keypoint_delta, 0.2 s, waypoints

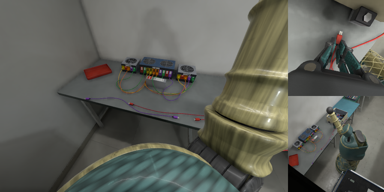R 523 502 302, -1 100 -1, -24 -1 -97, 12. Base. Head -27 46. Camera 527, 0 72 69, 100 0 0

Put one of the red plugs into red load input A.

R500496500498501488504501513 B500500500 E501500
